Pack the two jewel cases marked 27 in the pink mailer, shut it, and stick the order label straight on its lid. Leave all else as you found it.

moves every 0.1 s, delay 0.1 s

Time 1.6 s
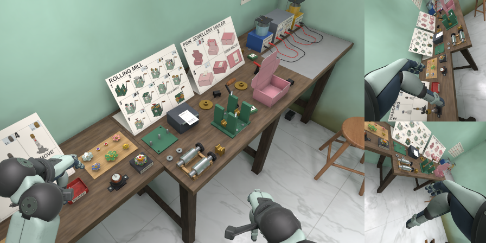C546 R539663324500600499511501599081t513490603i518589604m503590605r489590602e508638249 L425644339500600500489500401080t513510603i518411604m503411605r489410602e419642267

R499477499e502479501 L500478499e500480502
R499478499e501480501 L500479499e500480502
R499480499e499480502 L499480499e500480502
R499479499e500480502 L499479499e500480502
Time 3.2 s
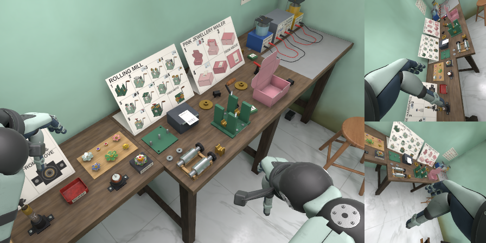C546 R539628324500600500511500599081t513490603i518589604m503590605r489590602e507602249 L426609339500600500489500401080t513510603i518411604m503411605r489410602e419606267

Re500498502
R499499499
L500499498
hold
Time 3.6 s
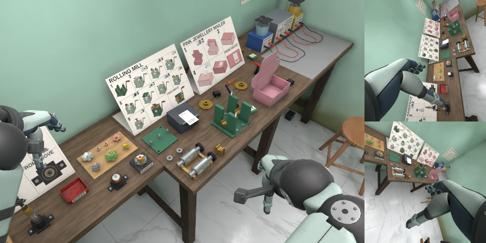C546 R539628324500600499511501599081t513490603i518589604m503590605r489590602e506602249 L425609339500600500489500401080t513510603i518411604m503411605r489410602e419606267

hold
hold
B501498501
B502494503
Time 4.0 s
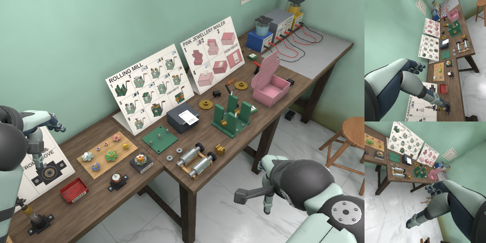C546 R539628324500600499511501599081t513490603i518589604m503590605r489590602e506602249 L425609339500600500490500401080t513510603i518411604m503411605r489410602e419605267

B504490504
B506486506
L502499499 B507483507
B508479509
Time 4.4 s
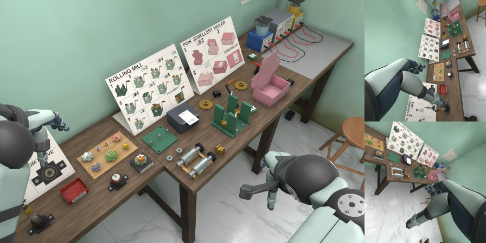C546 R542628327500600499509501600081t513490603i518589604m503590605r489590602e512602252 L429609340500600500491500400080t513510603i518411604m503411605r489410602e424606268

B510476511
B511472512
B512469513
B514466515
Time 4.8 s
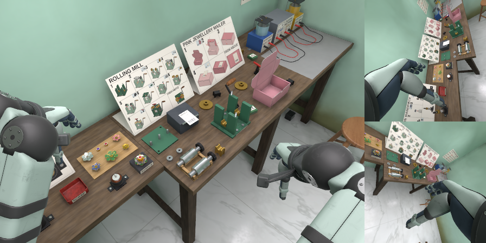C546 R550628333500600499506501600081t513490603i518589604m503590605r489590602e522602257 L436609343500600500495500400080t513510603i518411604m503411605r489410602e434606270

B516463517
B517459518
B518456519
B519453520
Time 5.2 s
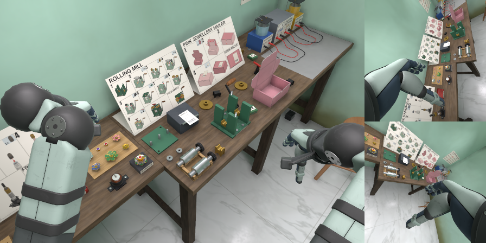C546 R561628344500600499500501600081t513490603i518589604m503590605r489590602e538602266 L447609347500600500500500400080t513510603i518411604m503411605r489410602e449606274

B521451522
B522448523
B523446524
B524443525
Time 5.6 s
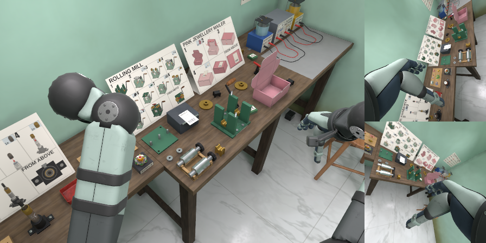C546 R575628357500600499493501600081t513490603i518589604m503590605r489590602e557602278 L461609353500600500507500400080t513510603i518411604m503411605r489410602e468606281

B525441526
B525439527
B526438528
B527436528
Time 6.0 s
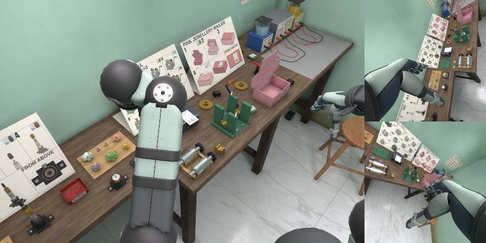C546 R590628375500600499485501599081t513490603i518589604m503590605r489590602e578602295 L477609361500600500515500401080t513510603i518411604m503411605r489410602e489606290

B528434529
B529433530
B529432530
B529431530
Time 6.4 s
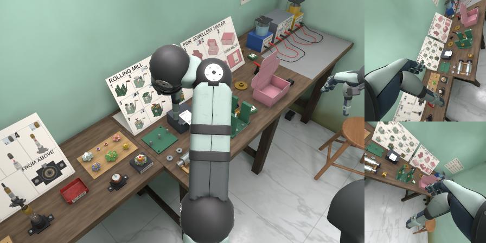C546 R605628396500600499477501597081t513490603i518589604m503590605r489590602e600602315 L493609372500600500523500403080t513510603i518411604m503411605r489410602e512606302

B530430531
B531430531
B530429531
B530429531
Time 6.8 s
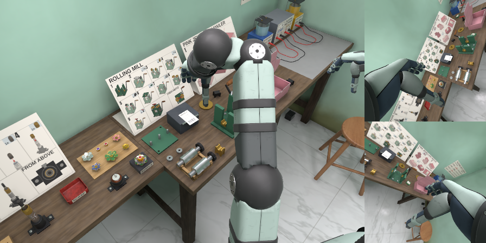C546 R619628419500600499468501595081t513490603i518589604m503590605r489590602e621602338 L510609385500600500532500405080t513510603i518411604m503411605r489410602e534606317

B530429532
B530429531
B530430531
B530431531
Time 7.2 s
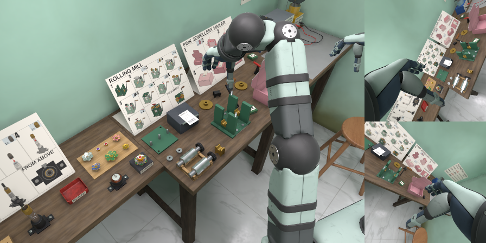C546 R630628443500600499459501591081t513490603i518589604m503590605r489590602e640602363 L525609399500600500541500409080t513510603i518411604m503411605r489410602e556606334

B530431531
B529432530
B528433529
B528434529
